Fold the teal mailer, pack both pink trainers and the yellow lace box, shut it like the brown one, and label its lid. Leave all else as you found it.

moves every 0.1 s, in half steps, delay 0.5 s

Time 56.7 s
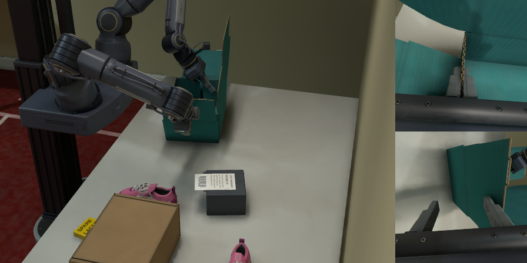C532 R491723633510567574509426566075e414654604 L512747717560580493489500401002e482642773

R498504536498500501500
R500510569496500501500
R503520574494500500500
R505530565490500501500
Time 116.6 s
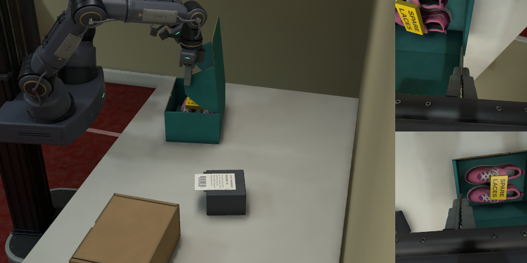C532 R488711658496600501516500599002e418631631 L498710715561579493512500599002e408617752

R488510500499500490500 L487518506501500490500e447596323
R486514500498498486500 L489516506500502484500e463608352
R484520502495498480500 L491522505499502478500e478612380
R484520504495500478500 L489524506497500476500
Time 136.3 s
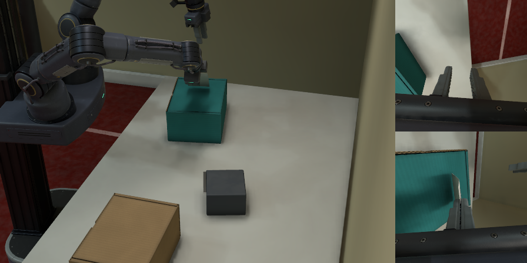C532 R497716684509564576508423564000e424653607 L503714756516598510547484587030e423623766

R497524490
hold
hold
R498498500
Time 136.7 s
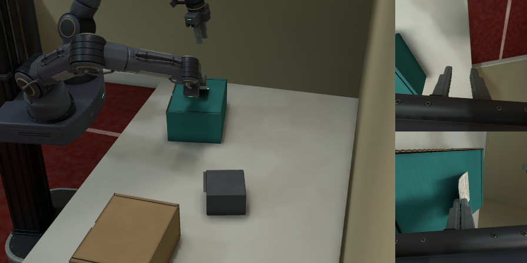C532 R496726678509564576508423564000e425658603 L503713756516598510547484587030e423623766

hold
R498498500500500500512
hold
hold
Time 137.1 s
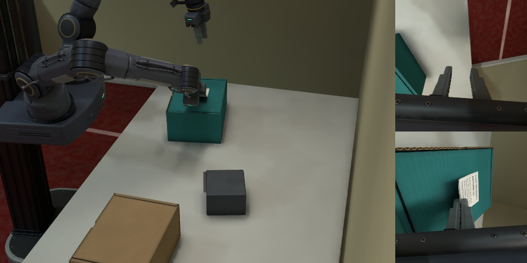C532 R496730677509564576508423564000e425660602 L503713756516598510547484587030e423623766

hold
R497496490
R494492472
R493488459
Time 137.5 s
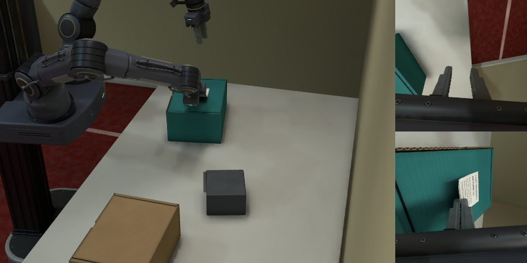C532 R496730677509564576508423564010e425660602 L503714756516598510547484587030e423623766

R492490455
R495488462
R496484472
R498482502486500502500
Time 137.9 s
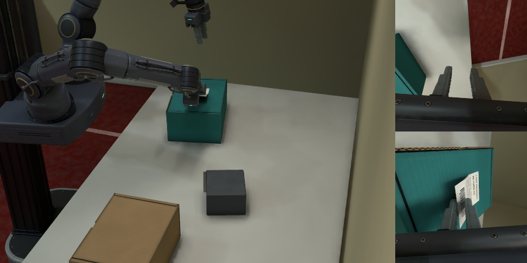C532 R495729674509564576508423564012e424660601 L503714756516598510547484587030e423623766

R501482536460500505500e518440564
R504484564442498507500e533426603
R507492574440500506500e539438618
R507504572446502505500e541462614
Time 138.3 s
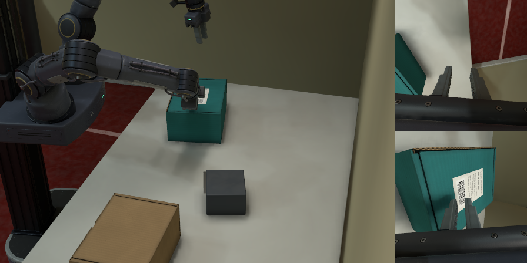C532 R494726666509564576508423564012e420658599 L503713756516598510547484587030e423623766

R507516570456500504500e544484605
R507524574462500505500
R508526576462500505500
R503518556470500502500
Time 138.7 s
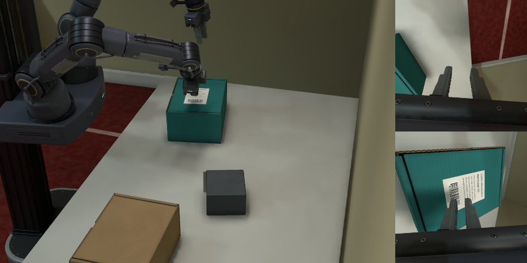C532 R496724677505587549511451586012e426645617 L503714756516598510547484587030e423623766

R500508528
hold
hold
hold
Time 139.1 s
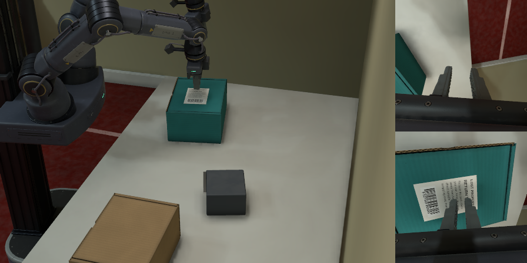C532 R498729692502598520512480597012e435644640 L503714756516598510547484587030e423623766

R498498500500500500500
R498500500
R498508500
R498518500
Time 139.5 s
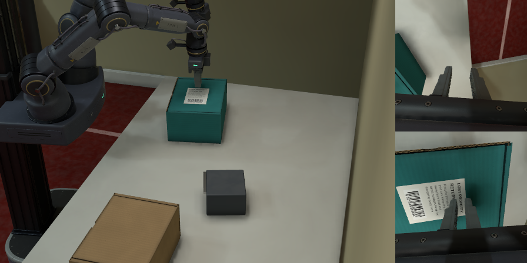C532 R498730696502599514512486598012e436644646 L503714756516598510547484587030e423623766

R498526500
R498526498
R498514496
R498504496
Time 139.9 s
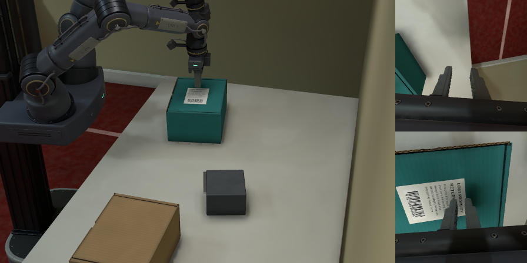C532 R498731696502599514512486598012e437645646 L503714756516598510547484587030e423623766

R497492494
R496480488
R493482465
R491494443
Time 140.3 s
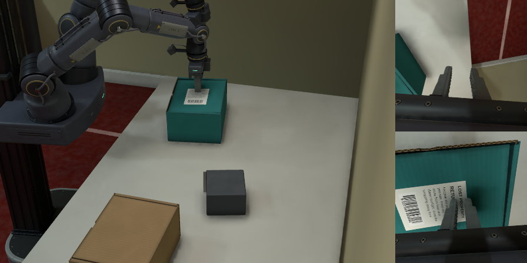C532 R498735696502599514512486598011e438646646 L503713756516598510547484587030e423623766

R492512455
R495520480
R498516496
R498504500
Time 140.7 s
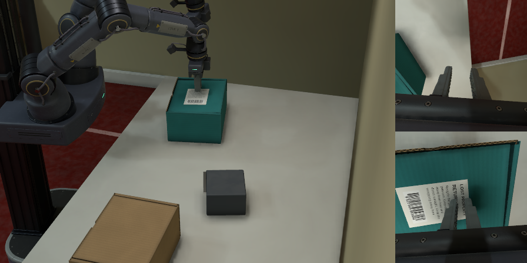C532 R498732693502599514512486598012e436644644 L503714756516598510547484587030e423623766

R498492498
R497480490
R493480465
R491494445
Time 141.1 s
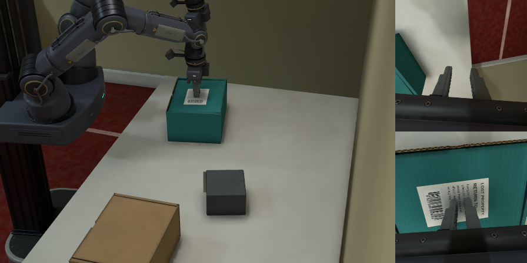C532 R497735687502599514512486598012e435644640 L503713756516598510547484587030e423623766

R492512457
R497522480
R498518496
R498504498
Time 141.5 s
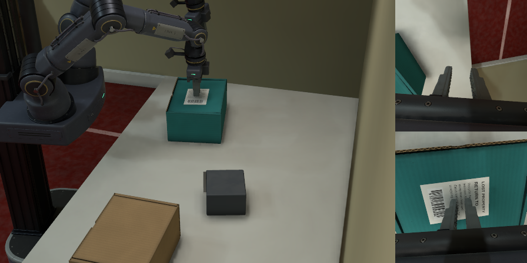C532 R497732683502599514512486598012e433643638 L503714756516598510547484587030e423623766

R498490496e501502492
R498478496
R498480496
hold
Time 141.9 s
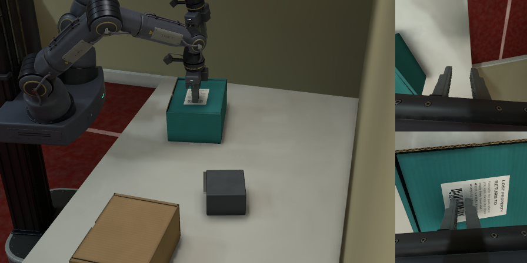C532 R496735678502599514512486598012e433643635 L503713756516598510547484587030e423623766

hold
hold
hold
R487460475500500500540 L498498500500502500540
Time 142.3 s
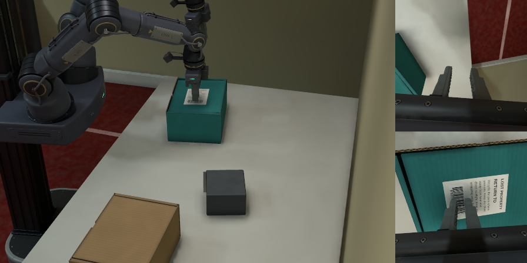C532 R496732677502599514512486598012e432642634 L503714756516598510547484587030e424623766

R473426449500500500540
R457426419500500500540
R446446398500500500540
R443454384500500500540
R443458388500500502540
R443456386500500502531
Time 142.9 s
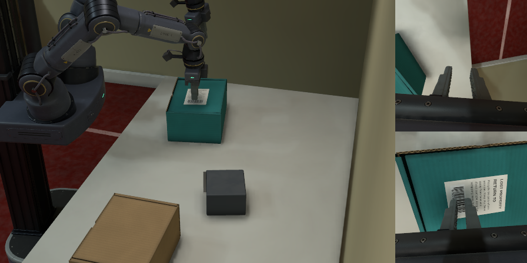C532 R494726673502599514512486598012e426638631 L503714756516598510548484586030e423623766

R441456387
R441456387
R449460398
R465474434
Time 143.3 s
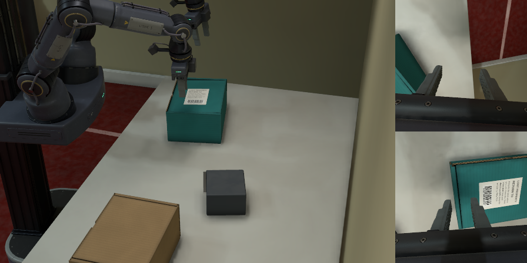C532 R483715652502599514512486598046e409630621 L503713756516598510548484586070e424623766

hold
hold
R500500502
hold
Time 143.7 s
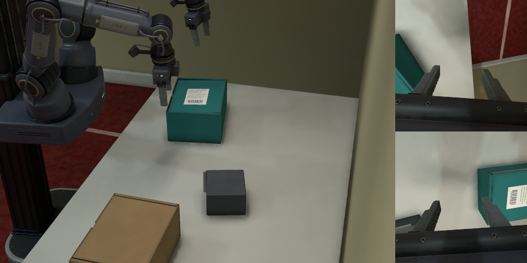C532 R471705627502599514513486598070e393625618 L503713756516598510548484586070e424623766

hold
hold
L498498502
hold
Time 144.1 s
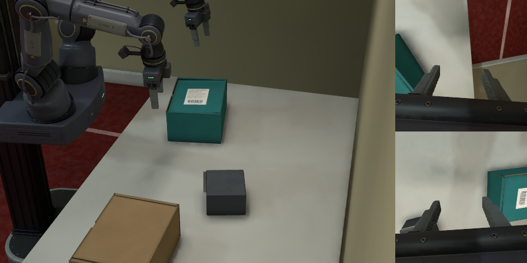C532 R468703622501599514513486598070e392625618 L503714756516598510548484586070e424623766

L498498502500498500500
hold
hold
hold
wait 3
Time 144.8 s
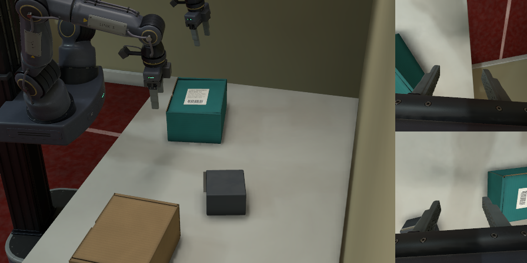C532 R468703622501599514513486598070e392625618 L503713757516598510547484587070e424623766

hold
hold
hold
hold
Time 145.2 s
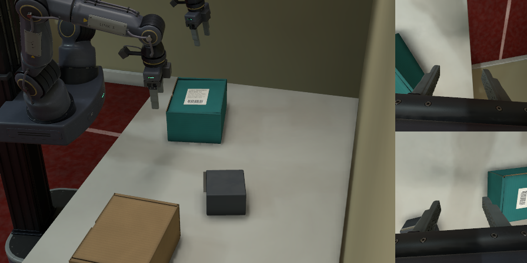C532 R468704622501599514513486598070e392625618 L503713756516598510547484587070e424623766

hold
hold
hold
hold
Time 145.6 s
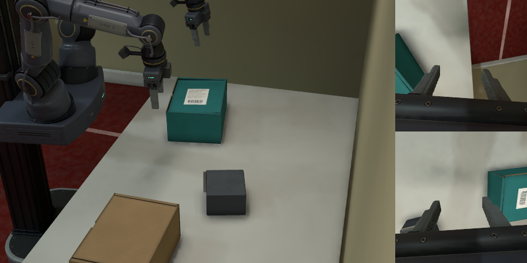C532 R468704622501599514513486598070e392625618 L503713756516598510547484587070e424623766

done
